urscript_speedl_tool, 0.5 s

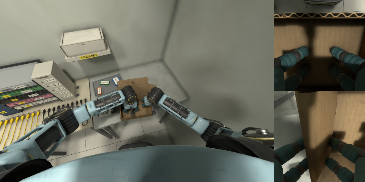R 82 644 314, -5 96 29, -99 0 -17, 28, tips 19 -23 130, 19 21 130, -19 17 129, -19 -20 130. L -41 662 269, 0 100 1, -99 0 -16, 32, tips 19 25 131, 19 -24 131, -19 -26 131, -19 26 131. Base. Head -7 57. Camera 1479, 0 84 54, 100 0 0

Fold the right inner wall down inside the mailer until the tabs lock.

speedl(in_tool([0.000, -0.009, -0.002, 0.00, -0.10, 0.00]), a=5) # right
rq_move(244) # right
set_thumb([0.000, 0.016, -0.003]) # right
set_index([0.000, -0.020, -0.006]) # right
set_middle([0.000, -0.021, -0.006]) # right
set_ring([0.000, 0.020, -0.006]) # right
speedl(in_tool([0.000, 0.000, 0.000, 0.00, 0.00, 0.00]), a=5) # left
rq_move(166) # left
set_thumb([0.000, 0.000, 0.000]) # left
set_index([0.000, -0.002, -0.001]) # left
set_middle([0.000, 0.002, -0.001]) # left
set_ring([0.000, -0.002, 0.000]) # left
set_base([0.000, 0.000, 0.000])
set_head([0.00, 0.00])
